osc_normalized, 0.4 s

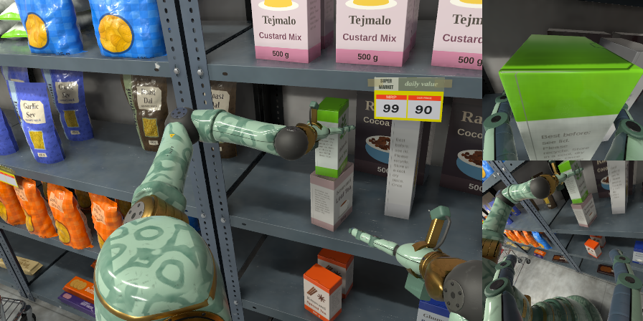R 345 -89 305, 9 93 -35, 90 -23 -37, 83, tips 0 -50 96, 0 49 97. L 487 322 274, 82 55 -17, 56 -83 0, 83, tips 0 50 96, 0 -49 97. Camera 53 -456 697, 23 84 -49, 94 -32 -10

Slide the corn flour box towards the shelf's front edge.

[0.000, 0.000, 0.000, 0.000, 0.000, 0.000, -1.00, 0.000, 0.000, 0.000, 0.000, 0.000, 0.000, -0.033, -0.024, -0.001, 0.000, 0.000, 0.000, -1.00, 0.000, 0.000, 0.000, 0.000, 0.006, 0.002]
